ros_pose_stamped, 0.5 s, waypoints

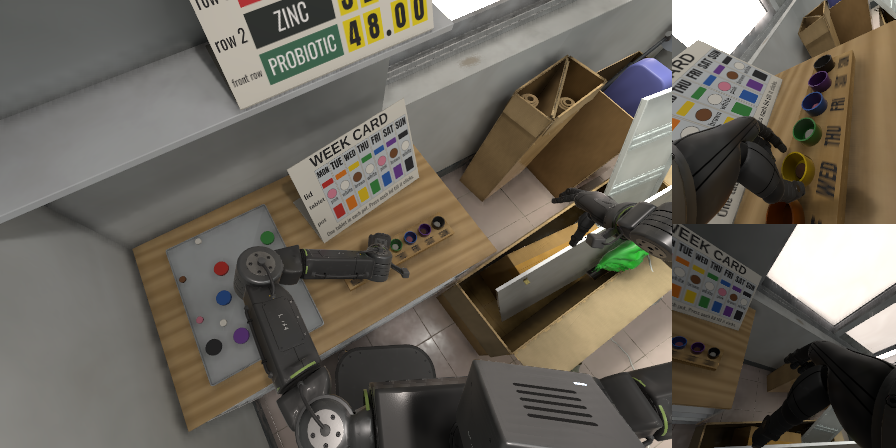R 419 -315 372, 0 0 -100, 100 0 0, 81, tips 13 -10 103, 18 89 104, 3 90 105, -11 90 102, -24 88 86. L 475 39 61, 0 0 -100, -96 29 0, 28, tips 12 -12 104, 13 -67 106, 6 -37 61, -8 -34 54, -18 -33 48. Base. Camera 174 173 1009, 39 0 -92, -6 -100 -3
right_pose: {position: {x: 0.4193, y: -0.3150, z: 0.3716}, orientation: {x: -0.708, y: -0.707, z: 0.001, w: 0.001}}
right_gripper: {position: 0.0806}
right_thumb: {thumb_x: 0.0126, thumb_y: -0.0104, thumb_z: 0.1033}
right_index: {index_x: 0.0177, index_y: 0.0890, index_z: 0.1043}
right_middle: {middle_x: 0.0033, middle_y: 0.0896, middle_z: 0.1053}
right_ring: {ring_x: -0.0105, ring_y: 0.0899, ring_z: 0.1022}
right_little: {little_x: -0.0237, little_y: 0.0879, little_z: 0.0858}
left_pose: {position: {x: 0.4750, y: 0.0390, z: 0.0608}, orientation: {x: 0.597, y: -0.803, z: 0.000, w: 0.000}}
left_gripper: {position: 0.0278}
left_thumb: {thumb_x: 0.0125, thumb_y: -0.0116, thumb_z: 0.1045}
left_index: {index_x: 0.0127, index_y: -0.0673, index_z: 0.1058}
left_middle: {middle_x: 0.0057, middle_y: -0.0367, middle_z: 0.0606}
left_ring: {ring_x: -0.0085, ring_y: -0.0340, ring_z: 0.0538}
left_little: {little_x: -0.0177, little_y: -0.0326, little_z: 0.0484}
base: {forward: 0.0000, left: 0.0000, turn_left: 0.000}

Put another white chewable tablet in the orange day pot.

right_pose: {position: {x: 0.4193, y: -0.3151, z: 0.3716}, orientation: {x: -0.708, y: -0.707, z: 0.001, w: 0.001}}
right_thumb: {thumb_x: 0.0125, thumb_y: -0.0103, thumb_z: 0.1033}
right_index: {index_x: 0.0178, index_y: 0.0890, index_z: 0.1043}
left_pose: {position: {x: 0.4620, y: 0.0758, z: 0.0706}, orientation: {x: 0.617, y: -0.787, z: -0.001, w: 0.000}}
left_gripper: {position: 0.0288}
left_thumb: {thumb_x: 0.0126, thumb_y: -0.0106, thumb_z: 0.1045}
left_index: {index_x: 0.0128, index_y: -0.0677, index_z: 0.1058}
left_middle: {middle_x: 0.0047, middle_y: -0.0367, middle_z: 0.0622}
left_ring: {ring_x: -0.0085, ring_y: -0.0341, ring_z: 0.0552}
left_little: {little_x: -0.0174, little_y: -0.0325, little_z: 0.0490}
base: {forward: 0.0002, left: 0.0001, turn_left: 0.000}
